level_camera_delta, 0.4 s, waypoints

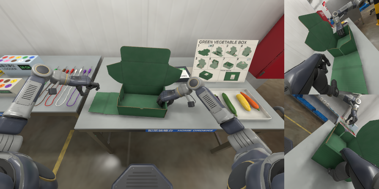R 135 571 382, -10 99 2, -99 -10 8, 4, tips 14 38 123, 17 56 124, 4 58 123, -12 58 121, -29 59 109. L -295 480 419, 20 98 8, -90 21 -37, 30, tips 16 -15 108, 16 -78 111, 6 -43 74, -10 -40 66, -22 -39 59. Base. Head 0 50. Camera 590, 0 77 64, 100 0 0

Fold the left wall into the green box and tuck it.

R499506500498500501496t505533483i503480491m500496499r500498499l499499500 L487533522497494508479t502484497i503516493m500500497r500500497l501500497 B500500500 E500499
